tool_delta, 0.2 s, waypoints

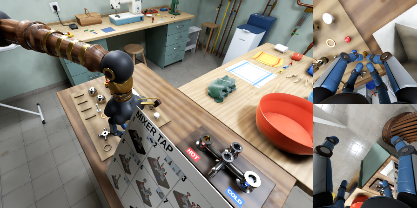R 298 246 -368, 0 100 0, -41 0 91, 195, tips 0 -110 179, 109 0 179, 0 109 179, -109 0 179. L -90 492 335, 0 100 0, 76 0 -65, 22, tips 0 21 179, 21 0 179, 0 -21 178, -21 0 179. Base. Camera 569, 3 71 70, 100 -4 0

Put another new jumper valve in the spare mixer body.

R501501500500500500500 L500500522500500500499t500500500i500500500m500500500r500500500 B500500500
